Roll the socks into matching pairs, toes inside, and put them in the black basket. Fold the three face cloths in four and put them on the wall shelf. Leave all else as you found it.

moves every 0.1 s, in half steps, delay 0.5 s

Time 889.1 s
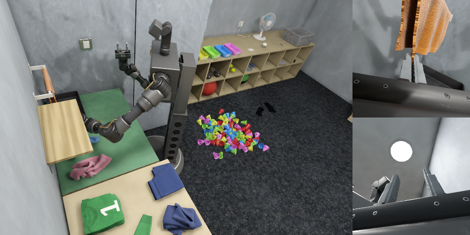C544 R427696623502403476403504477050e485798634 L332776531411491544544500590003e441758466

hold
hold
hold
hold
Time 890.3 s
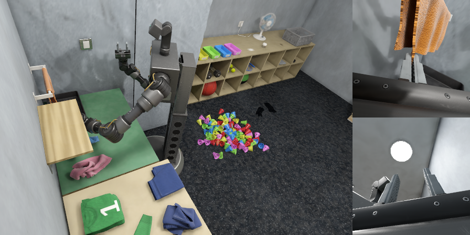C544 R427696623502403476403504477050e485798634 L333776532411491544544500590003e441758466

L537498535
L536496537
L537496539
L536494541
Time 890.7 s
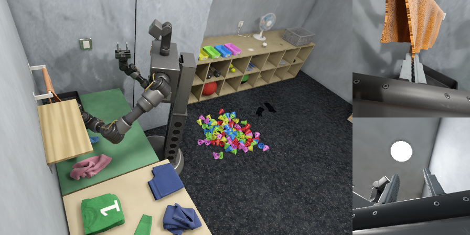C544 R427696623502403476403504477050e485798634 L339776537411492544544500590003e442759465

L532492539
L531486537500502496500e496500505
L527480537495502491500
L523468535491504482500
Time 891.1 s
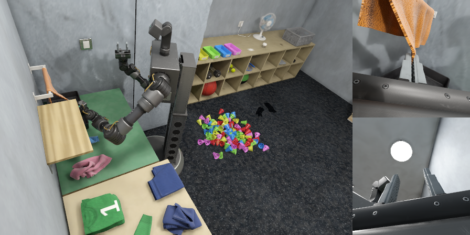C544 R427696623502403476403504477050e485798634 L345776543411492544544500590003e444761466

L523462535487508476500
L520462527487508476500
L515470520490506480500
L507484510
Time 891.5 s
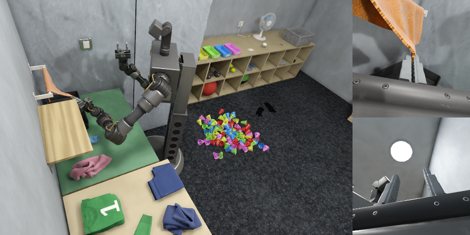C544 R427696623502403476403504477050e485798634 L353774551411493545545500589003e445763468

L502492505498502495500
hold
hold
hold
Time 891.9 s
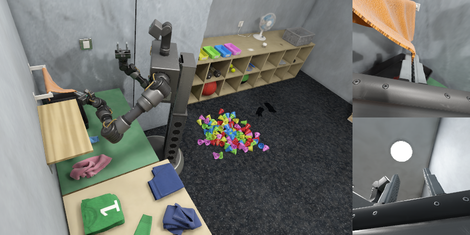C544 R427696623502403476403504477050e485798634 L357767558413510548548500588003e441756465

hold
R500498500
R500492500e500490500 L500492500e498488499
R500480500e500478500 L500480500e498476499
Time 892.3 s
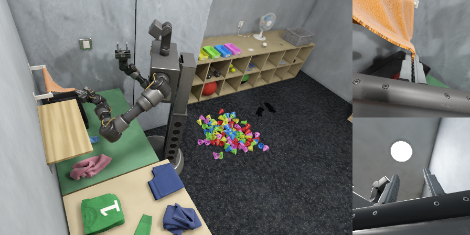C544 R427696623502403476403504477050e485798634 L357766558414514548549500587003e439753463

R502466501e502464501 L500466500e498462499
R502456501e498458499 L502456501e500456500
R502444501e492454498 L500444500e499450497
R500444500e492454498 L500444500e499450497
R500452500e498454499 L500452500e499452497
R498458499e503456499 L500456500e500454500
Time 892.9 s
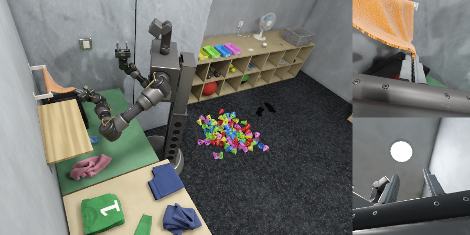C544 R427693623502403476403504477050e484796634 L357763558414514548549500587003e439750463

R500456500e500454500 L502454501e500454500
R500454500e500454500 L502454501e500454500
R500454500e500454500 L500454500e500454500
R500456500e502454501 L500456500e500454500
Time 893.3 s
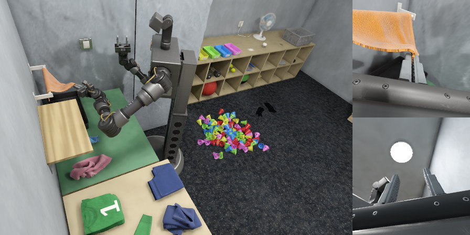C544 R427683623502403476403504477050e483788634 L357753558414514548549500587003e438741463

R500456500e502454501 L500456500e500456500
R500456500e502454501 L502456501e500456500
R502454501e500454500 L502454501e500454500
R502454501e500454500 L502454501e500454500
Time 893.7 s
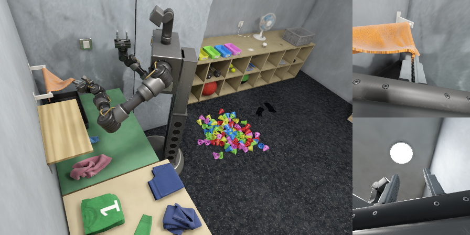C544 R427674623502403476403504477050e483779633 L357743558414514548549500587003e438732463

R500454500e500454500 L500454500e500454500
R500460500e504454500 L500460500e502456501
R500470500e510458502 L500468500e504462502
R500482500e508474502 L500482500e502476501
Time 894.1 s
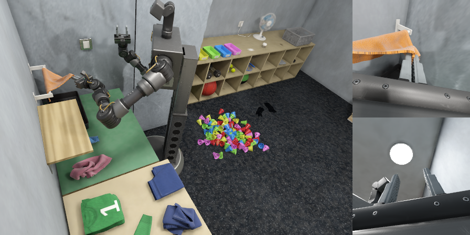C544 R427665623502403476403504477050e483769633 L357735558414514548549500587003e438723463

hold
hold
hold
L500498500
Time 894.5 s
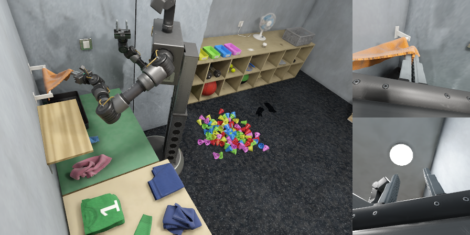C544 R427657623502403476403504477050e483760633 L357727558414514548549500587003e438714463

hold
hold
R502500501
hold
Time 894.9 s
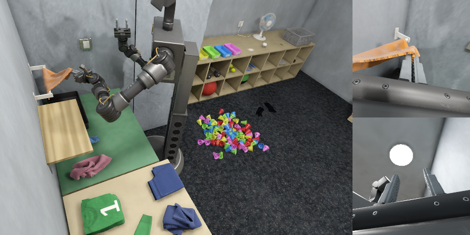C544 R427655623502403476403504477050e485757634 L357725558414514548549500587003e439711463

hold
L504496502498502499500
L507494503495504497500
L513488506489508495500
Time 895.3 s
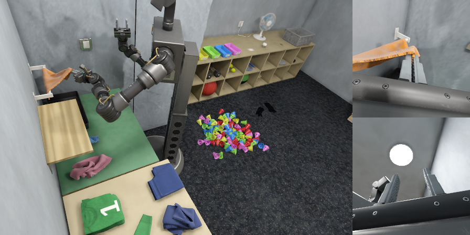C544 R427655623502403476403504477050e484757634 L357724558414514548549500587003e439711463

L515484509486510491500
L519480511482514487500
L523480513478516485500
L527478513474516484500
L531478514474518484500
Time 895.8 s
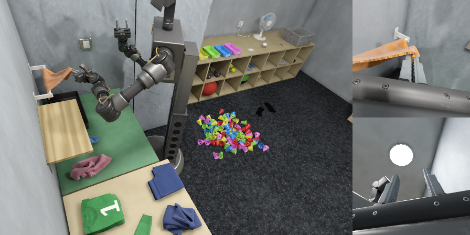C544 R427655623502403476403504477050e485757634 L358724559414515549550501587003e438710463

L533476513473518483500
L534480512471520482500
L534482512469518481500
L534488512471518482500e462400533
